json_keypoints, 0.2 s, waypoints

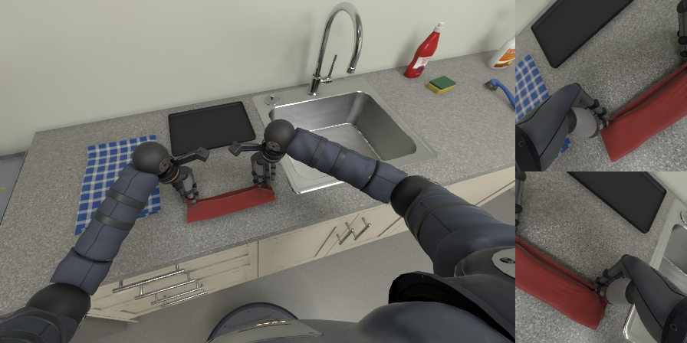R 491 -117 21, -40 8 -91, 92 9 -39, 0, tips 15 48 123, 23 54 127, 4 52 126, -12 47 122, -28 49 109. L 491 83 22, -40 -9 -91, -92 7 39, 0, tips 14 -40 124, 22 -49 125, 3 -45 125, -12 -47 122, -28 -87 110. Base. Head -14 54. Camera 121 -18 616, 57 -14 -81, -24 -97 0
{"right": {"points": [538.8, -126.5, 130.3, 482.0, -117.6, 24.5, 500.3, -115.8, 16.7], "thumb": [15.1, 48.3, 123.0], "index": [23.4, 53.5, 126.7], "middle": [4.4, 51.6, 126.0], "ring": [-12.2, 47.1, 121.7], "little": [-27.8, 48.7, 109.0]}, "left": {"points": [538.0, 94.7, 131.6, 481.4, 84.1, 25.8, 499.7, 82.6, 18.0], "thumb": [14.0, -39.5, 124.2], "index": [21.7, -48.6, 125.1], "middle": [3.4, -45.5, 125.0], "ring": [-12.1, -46.6, 121.8], "little": [-27.8, -87.5, 109.8]}, "base": [0.0, 0.0, 0.000], "head": [-0.243, 0.944]}

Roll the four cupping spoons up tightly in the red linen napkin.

{"right": {"points": [538.6, -127.1, 128.9, 482.0, -118.4, 23.0, 500.4, -116.6, 15.2], "thumb": [19.7, 77.2, 105.9], "index": [19.2, 31.1, 115.9], "middle": [5.0, 41.6, 120.6], "ring": [-12.2, 47.8, 121.7]}, "left": {"points": [537.9, 96.0, 130.1, 481.5, 85.6, 24.2, 499.8, 84.2, 16.4], "thumb": [19.5, -72.8, 106.5], "index": [18.5, -29.2, 115.6], "middle": [5.2, -36.9, 119.9], "ring": [-12.2, -47.6, 121.7], "little": [-27.8, -89.0, 108.9]}, "base": [0.1, 0.0, 0.000], "head": [-0.242, 0.944]}
